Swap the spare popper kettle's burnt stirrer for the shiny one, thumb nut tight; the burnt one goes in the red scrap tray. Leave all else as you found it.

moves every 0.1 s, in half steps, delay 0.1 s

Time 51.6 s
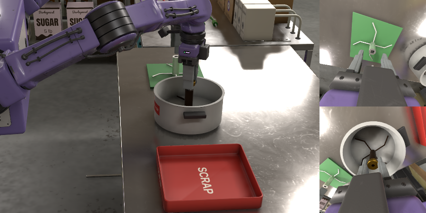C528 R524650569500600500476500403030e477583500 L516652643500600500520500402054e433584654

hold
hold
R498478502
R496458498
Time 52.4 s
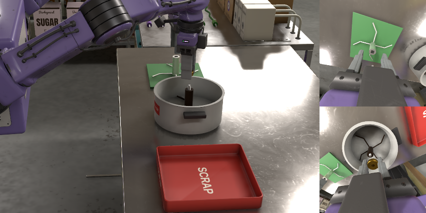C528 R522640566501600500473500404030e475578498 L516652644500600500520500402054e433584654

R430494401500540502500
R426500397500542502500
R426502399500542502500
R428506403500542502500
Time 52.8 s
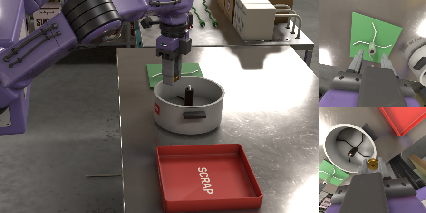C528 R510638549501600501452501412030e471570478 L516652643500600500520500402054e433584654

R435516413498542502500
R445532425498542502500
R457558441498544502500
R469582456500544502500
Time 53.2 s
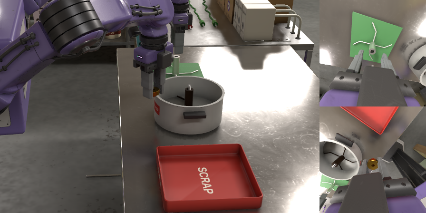C528 R498642534500600500431500427030e465568461 L515652643500600500520500402054e433584654

R480604474500544500500e514526484
R490616488500542500500e526530504
R496622496500540500500
R500616500500538500500
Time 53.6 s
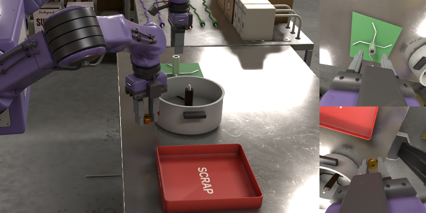C528 R495660530500600500414500448030e467573457 L516652643500600500520500402054e433584654

R500586500500526500500
R500552500
R500526500
R498516500502500498520
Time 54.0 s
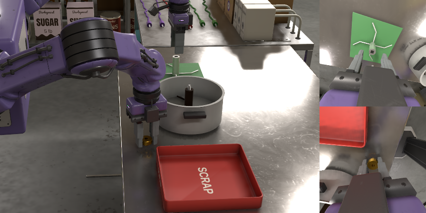C528 R495675530500600500408500461030e472579460 L516652643500600500520500402054e433584654

hold
R500502500500500500500
hold
hold
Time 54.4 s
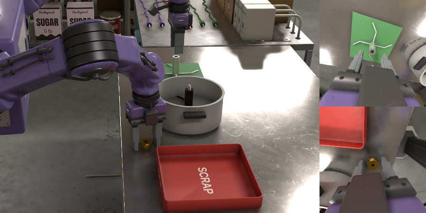C528 R495676530500600500408500461050e473579460 L516652643500600500520500402054e433584654

hold
R498476500
R500448500
R500410500
R500386500
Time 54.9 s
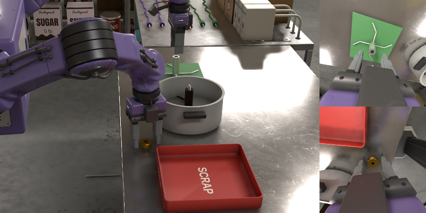C528 R495673530500600500408500461050e472578460 L516652643500600500520500402054e433584654

R502372504
R510372514
R525382534
R541398557
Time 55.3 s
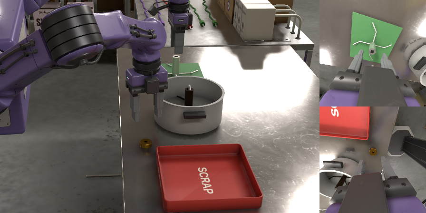C528 R496651531500600500408500461050e465571456 L515652643500600500520500402054e433584654

R557428579
R569456595
R576480605
R578494607
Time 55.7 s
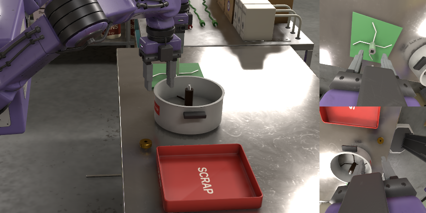C528 R505637543500600500408500461050e467567469 L515652643500600500520500402054e433584654

R578500609
R576506603
R561520583
R543536557
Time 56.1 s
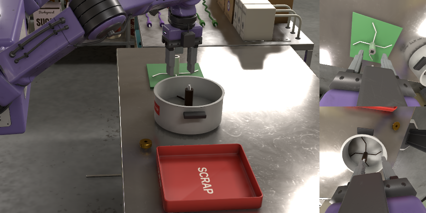C528 R518636561499600500408499461050e473573492 L516652643500600500520500402054e433584654

R524542530
R512540510
R504526502
hold
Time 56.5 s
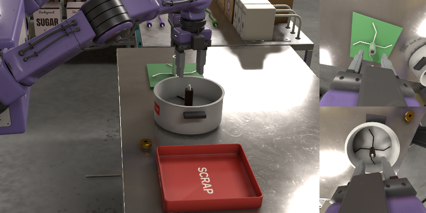C528 R524642569500600500408499461050e475579502 L516652643500600500520500402054e433584654

hold
hold
hold
R500500498
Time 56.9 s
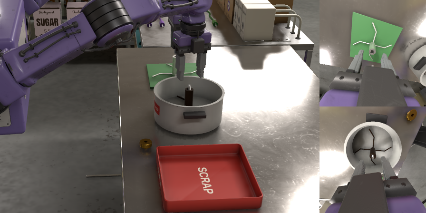C528 R524643569500600500408500461050e475580501 L516652643500600500520500402054e433584654

hold
hold
hold
R500522500 L500526500
R500542500e506512500 L498552500
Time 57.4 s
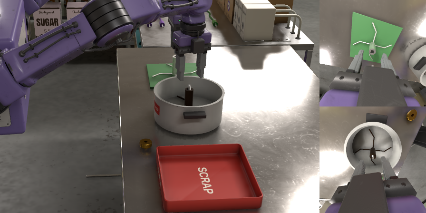C528 R524643569500600500408500461050e475580501 L516652643500600500520500402054e433584654

R500560500e508518500 L498568502
R500562500 L500566502
R500558500 L500550502
R500550500 L498536500
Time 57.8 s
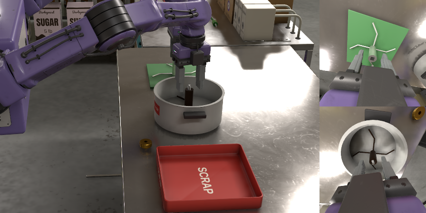C528 R524654569500600500408500461050e477583501 L515664644500600500520500402054e435587655

R500538500
R498528498
hold
R500506500 L500500500
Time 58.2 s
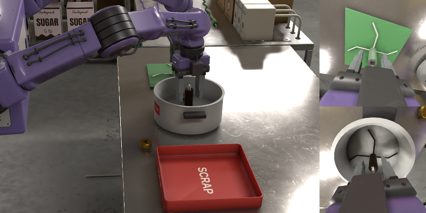C528 R524660569500600500408500461050e478586501 L515667644500600500520500402054e435589655

hold
R500500500500500500460 L500500498500500500460
R500500500500500500460 L500500498500500500460
R500500500500500500460 L500500500500500500464
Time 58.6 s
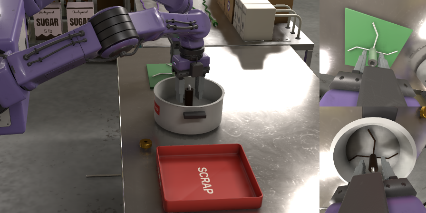C528 R524661569500600500408500461032e478587501 L515667644500600500520500402024e435589655

R500498500500500500478
hold
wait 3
R500480500 L500474498
R500460500 L500446498
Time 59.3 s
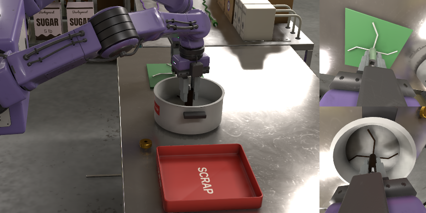C528 R524660569500600500408500461022e478587501 L515667644500600500520500402023e435589655

R500430498 L500406498e486468496
R500412498 L498384498e484462492
R500400498 L500370490e488458486
R500400496 L502374476
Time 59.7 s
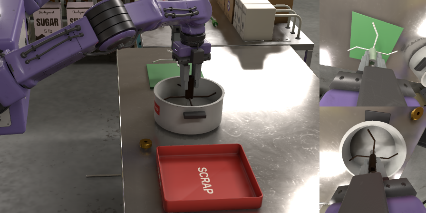C528 R524649569500600500408500461022e477582501 L515651644500600500520500402023e433584654

R502404478 L507392444
R505416452 L509416414
R509446416 L514448386
R512478386 L516472372e529478444
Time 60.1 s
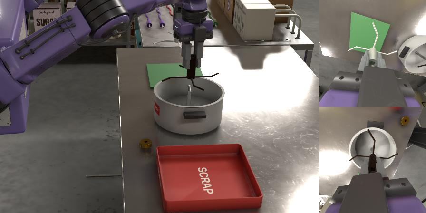C528 R525632564500600500408500461022e473575499 L517633633500600500520500402023e433576649

R514500368 L516492366e533488445
R514508362500500500500 L516498366e535492441
R514512364 L514500368e535490433
R512516366 L514500368e537494427
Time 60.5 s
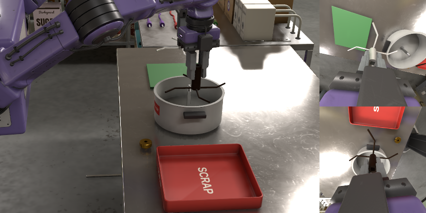C528 R527632542500600501408500461022e472571481 L519631610500600500520500402023e439573638

R514526366 L514500368e537498423
R514538368 L516500366e535504419
R514552374 L516500366e533510413
R512560380e481522426 L514504372e531516412
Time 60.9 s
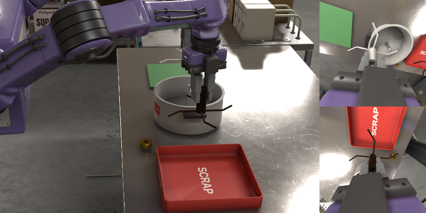C528 R530637518500600501408501461022e469572463 L522631586500600500520500402023e446572624

R512568384 L510514402
R512568392 L507528436
R507566420 L502536470
R505558452 L502534490
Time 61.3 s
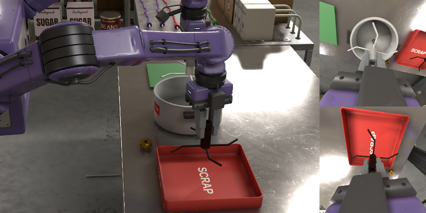C528 R532649498500600501408500461022e466577450 L524634570500600500520500402023e450575611

R502538482 L500522500
L500510504
hold
hold
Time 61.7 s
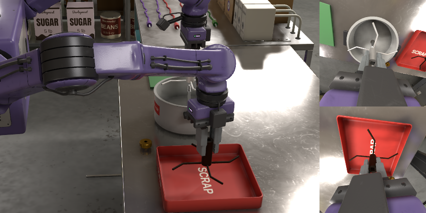C528 R532655494500600500408500461022e466580446 L524638569500600500520500402023e451576611

hold
hold
R500518502 L498510500
R500538506 L496522502
R500554506 L496534500
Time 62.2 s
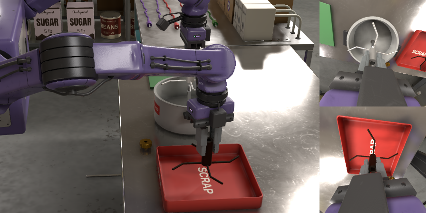C528 R532656494500600500408500461022e466580446 L524638569500600500520500402023e451576611

R502554508 L500540500
R502542506 L500542500
R500528502 L500544500
R498516500 L498552500e510522508
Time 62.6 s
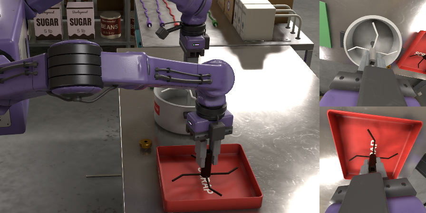C528 R533665495500600500408500461022e468584447 L524645569500600500520500402023e452578611

R498510500 L498562500
L498564500
L498558500
R500500500 L498540500
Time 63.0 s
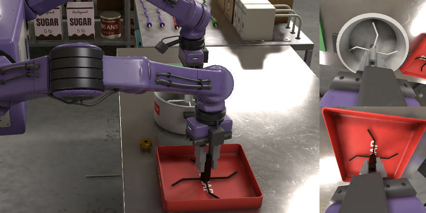C528 R532668495500600500408500461022e469585447 L524655569500600500520500402023e454582612

R498500500500500500532 L498524500
hold
hold
hold
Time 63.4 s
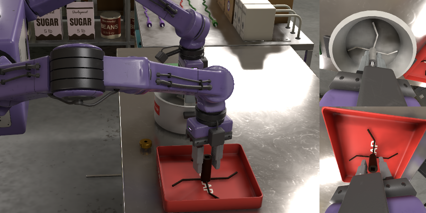C528 R532668495500600500408500461052e469585447 L524661569500600500520500402023e455584612

hold
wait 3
R500476500 L498502500500500500531
R498448502
R494416506
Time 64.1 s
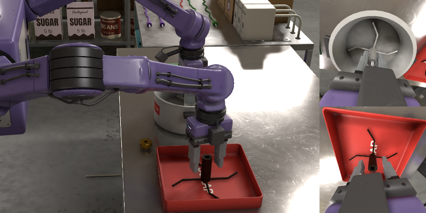C528 R532666495500600500408500461054e469585447 L524661569500600500520500402044e455584612

R482402516 L500494500
R457420539 L500474500
R431452563 L500446500
R413482579 L500412502
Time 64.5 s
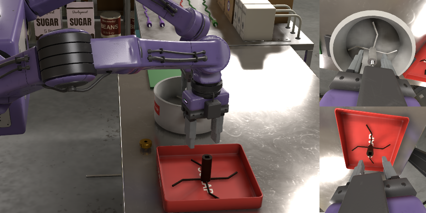C528 R528651499500600500408500461054e465579447 L524659569500600500520500402054e455584612

R407494585 L498390508500500500540e482464504
R407498587 L491390532
R407500585 L481410562
R409506585e504478530 L472446596
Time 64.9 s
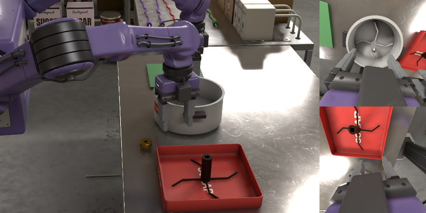C528 R512650514500600500408500461054e463575448 L523641572500600500520500402094e451577613

R413514583 L466476615
R429532567 L464494625e452484595
R449548547 L464500627e450492595
R472562526 L464500625e449498591
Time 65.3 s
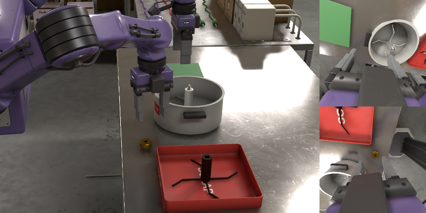C528 R498653527501600499408500461054e465572454 L517636592501600500520500402094e444571627

R486570512 L464502625e445502583
R496564504 L462502627e445506577
R498550502 L462500627e443512573
R500528500 L462500629e443514569
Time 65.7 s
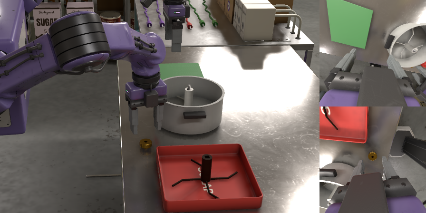C528 R495664530500600500408500461054e469575457 L511636614501600500520500402094e434571643

L464500625e445518561
R500504500 L468500608e453516549
L475500584e465514535
L485500550
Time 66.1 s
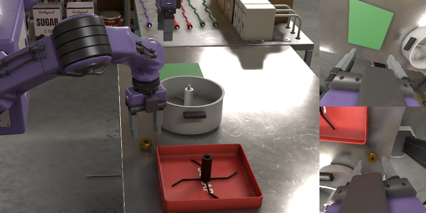C528 R495667530500600500408500461054e470576458 L505636635500600500520499402094e424574654

hold
hold
hold
hold
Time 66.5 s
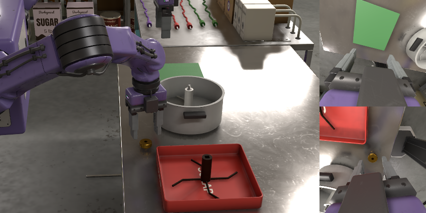C528 R495667530500600500408500461054e470576458 L504636640500600500520500402094e421575657

hold
R500518500
R500536500
R500546500 L500500500
R502542502
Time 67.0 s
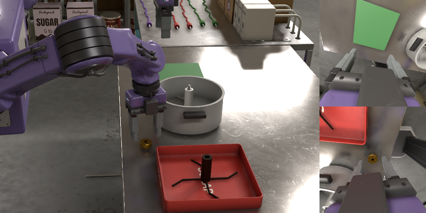C528 R495670530500600500408500461054e471577458 L503636640500600500520500402094e422575657

R500532502
R500522500
R498512500
hold
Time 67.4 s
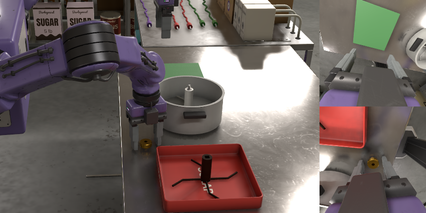C528 R495676530500600500408500461054e473580460 L504636640500600500520500402094e421575657

hold
R500500500500500500460
R500500500500500500460
R500500500500500500460
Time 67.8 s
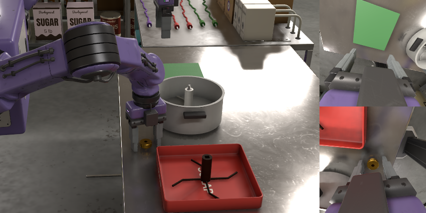C528 R495677530500600500408500461049e473580460 L503636640500600500520500402094e421575657

R500500500500500500490
R500500500500500500490
R500500500500500500490
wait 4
R500474498
R500444498
R500406500
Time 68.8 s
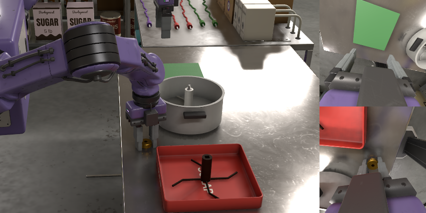C528 R495676530500600500408500461030e473580460 L504636640500600500520500402094e421575657

R500382502
R504368508
R510368514500498500500
R520390528500490500500
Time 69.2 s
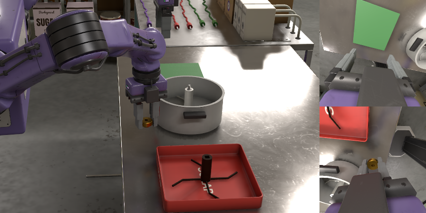C528 R495657530500600500408501461030e467573456 L503636640500600500520500402094e422575657

R529418542500478500500
R537450553498466500500
R543472559498460500500
R547486565500456500500
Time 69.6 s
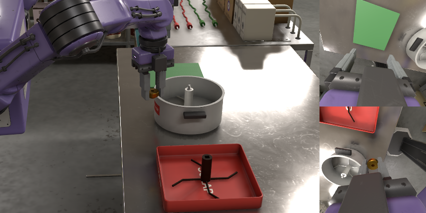C528 R500641537500600500413500451030e466568462 L503636640500600500520500402094e422575657

R551494571502454500500
R555498575502454500500
R557500577500454498500
R557500579500454498500
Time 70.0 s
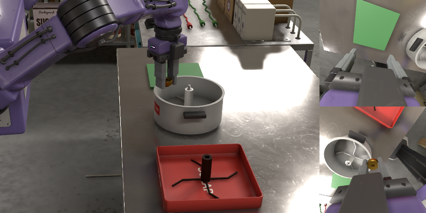C528 R510639550499600500432499427030e472571479 L503636640500600500520500402094e421575657

R557500577500452498500
R553502571502452498500
R547506561502456498500
R535518547502470498500
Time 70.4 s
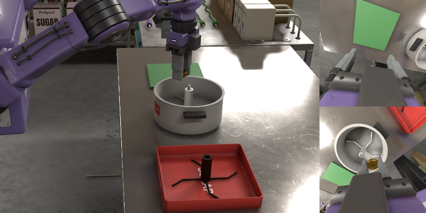C528 R519639562500600500453499412030e474575491 L503636640500600500520500402094e421575657

R526530530
R514538516500496500500
R506534506
R502522500
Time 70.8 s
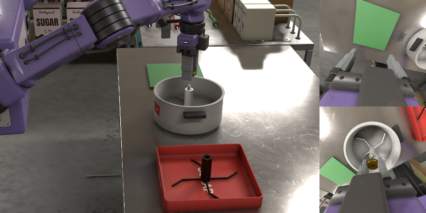C528 R524643569500600500465500406030e476581500 L503636640500600500520500402094e421575657

hold
hold
hold
hold
